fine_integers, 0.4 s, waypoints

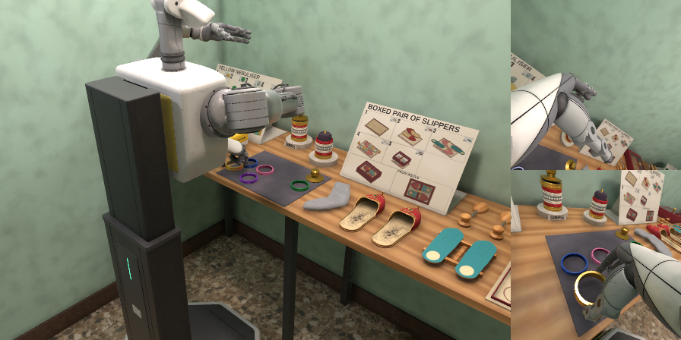R 412 162 43, 22 22 -95, 67 -74 -1, 45, tips 12 8 134, 16 92 135, 7 47 76, -11 44 68. L 508 214 514, 25 -96 -16, -95 -27 13, 104, tips 9 10 133, 25 -112 135, 6 -113 135, -11 -113 131. Base. Camera -659 -992 857, 63 61 -47, 69 -72 -1
41183,16202,4272,-27851,-10697,-4387,4500,1166,832,13396,1603,9181,13544,671,4724,7597,-1059,4359,6752,50769,21426,51386,15771,-10586,12111,10370,877,992,13309,2492,-11245,13485,647,-11254,13532,-1140,-11325,13128,0,0,0

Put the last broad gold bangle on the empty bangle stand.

47520,12305,9179,-28069,-10281,-4459,3019,1166,2073,13380,1676,8001,13515,672,4727,7088,-1058,4462,6248,50744,21397,51367,15768,-10585,12110,10370,877,986,13311,2493,-11248,13484,647,-11251,13532,-1141,-11324,13129,10,4,-2
